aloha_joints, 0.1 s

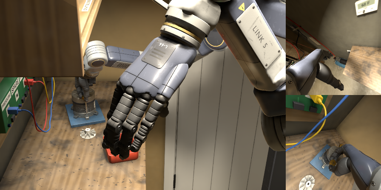R joints 64 52 -60 88 7 -110 81, 455 -502 975, 0 -1 -100, -1 -100 1, 15, tips 14 31 124, 23 59 125, 7 65 126, -10 43 56, -22 42 51. L joints 23 104 -28 51 33 -110 27, 627 278 1352, 4 -8 -100, -93 -36 -1, 96, tips 15 12 123, 21 -106 124, 4 -106 125, -13 -107 122, -28 -104 102. Torso joints 633. Base. Camera 850 722 1678, -40 -78 -48, -89 46 0
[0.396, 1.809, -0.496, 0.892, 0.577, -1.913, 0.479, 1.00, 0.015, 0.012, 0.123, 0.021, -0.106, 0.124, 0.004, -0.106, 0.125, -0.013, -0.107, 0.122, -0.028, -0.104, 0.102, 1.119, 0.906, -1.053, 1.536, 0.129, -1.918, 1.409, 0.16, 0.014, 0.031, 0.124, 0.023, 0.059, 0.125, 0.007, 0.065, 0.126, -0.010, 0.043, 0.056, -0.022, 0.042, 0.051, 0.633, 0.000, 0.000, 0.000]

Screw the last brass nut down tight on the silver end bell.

[0.397, 1.809, -0.496, 0.894, 0.577, -1.914, 0.480, 1.00, 0.015, 0.012, 0.123, 0.021, -0.106, 0.124, 0.004, -0.106, 0.125, -0.013, -0.107, 0.122, -0.028, -0.104, 0.102, 1.124, 0.905, -1.051, 1.539, 0.129, -1.923, 1.407, 0.19, 0.014, 0.029, 0.124, 0.023, 0.062, 0.125, 0.006, 0.068, 0.126, -0.010, 0.043, 0.056, -0.021, 0.041, 0.051, 0.633, 0.000, 0.000, 0.000]
